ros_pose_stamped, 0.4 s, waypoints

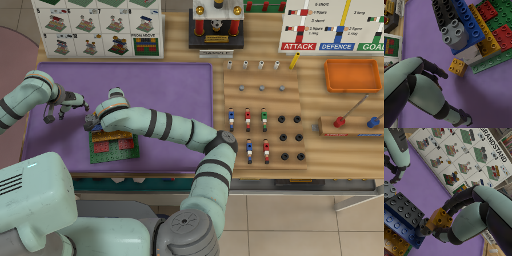R 445 -21 962, 0 0 -100, 99 16 0, 26, tips 13 20 104, 20 59 105, 6 59 105. L 465 144 869, -15 26 -95, -48 82 30, 49, tips 13 3 105, 13 -82 105, 5 -36 62. Base. Camera 20 -237 1949, 35 0 -94, 1 -100 0
right_pose: {position: {x: 0.4450, y: -0.0206, z: 0.9622}, orientation: {x: 0.649, y: 0.760, z: 0.002, w: 0.001}}
right_gripper: {position: 0.0265}
right_thumb: {thumb_x: 0.0127, thumb_y: 0.0195, thumb_z: 0.1040}
right_index: {index_x: 0.0200, index_y: 0.0585, index_z: 0.1049}
right_middle: {middle_x: 0.0058, middle_y: 0.0587, middle_z: 0.1049}
left_pose: {position: {x: 0.4646, y: 0.1436, z: 0.8692}, orientation: {x: 0.258, y: -0.954, z: -0.149, w: 0.039}}
left_gripper: {position: 0.0492}
left_thumb: {thumb_x: 0.0129, thumb_y: 0.0027, thumb_z: 0.1046}
left_index: {index_x: 0.0130, index_y: -0.0818, index_z: 0.1054}
left_middle: {middle_x: 0.0051, middle_y: -0.0364, middle_z: 0.0622}
base: {forward: 0.0000, left: 0.0000, turn_left: 0.000}

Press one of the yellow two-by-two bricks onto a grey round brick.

right_pose: {position: {x: 0.4440, y: -0.0186, z: 0.9436}, orientation: {x: 0.647, y: 0.762, z: 0.002, w: 0.000}}
right_gripper: {position: 0.0120}
right_thumb: {thumb_x: 0.0138, thumb_y: 0.0359, thumb_z: 0.0994}
right_index: {index_x: 0.0190, index_y: 0.0506, index_z: 0.1031}
right_middle: {middle_x: 0.0053, middle_y: 0.0505, middle_z: 0.1023}
left_pose: {position: {x: 0.4647, y: 0.1434, z: 0.8692}, orientation: {x: 0.258, y: -0.954, z: -0.149, w: 0.039}}
left_gripper: {position: 0.0495}
left_thumb: {thumb_x: 0.0129, thumb_y: 0.0034, thumb_z: 0.1047}
left_index: {index_x: 0.0125, index_y: -0.0816, index_z: 0.1047}
left_middle: {middle_x: 0.0051, middle_y: -0.0364, middle_z: 0.0623}
base: {forward: 0.0001, left: -0.0001, turn_left: 0.000}
